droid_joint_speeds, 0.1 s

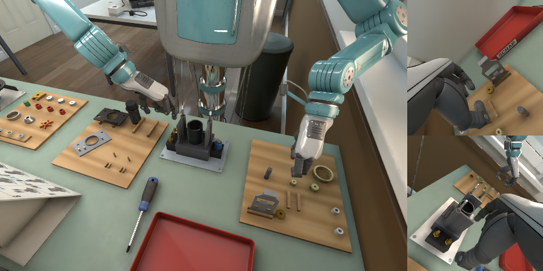R joints 84 34 -114 97 111 -32 -44, 391 -62 174, -7 2 -100, 1 100 2, 47, tips 16 5 123, 16 89 125, 6 43 74. L joints 15 54 -33 110 27 -57 42, 444 321 141, 0 0 -100, -100 0 0, 15, tips 18 -26 106, 17 -68 107, 6 -43 74. Torso joints 429. Base. Camera 781 182 567, -65 -18 -74, -28 96 1

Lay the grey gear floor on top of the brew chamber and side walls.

[-0.33, 0.58, 0.18, -0.23, 0.30, -0.15, -0.90, 0.68, 0.009, 0.065, 0.000, 0.009, -0.049, 0.025, -0.002, -0.003, -0.011, 0.00, 0.00, 0.00, 0.01, -0.01, -0.01, 0.00, 0.85, 0.000, 0.000, 0.000, 0.000, 0.000, 0.000, 0.000, 0.000, 0.000, -0.001, 0.000, 0.000, 0.00]
